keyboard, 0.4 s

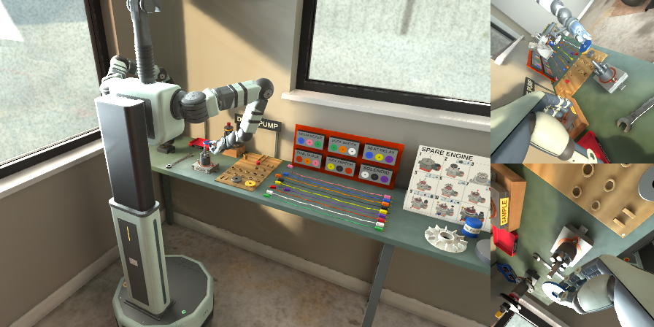R -160 685 1544, -72 -6 70, -10 99 -2, 0, tips 12 31 104, 20 43 106, 5 44 106, -8 36 48. L -340 626 1802, 0 100 1, -91 0 42, 81, tips 13 10 103, 18 -89 104, 3 -89 105, -11 -90 102. Base. Camera 1638, 1 46 89, 100 -2 0

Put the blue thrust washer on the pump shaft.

R> a22 f16 w37 e1 x1
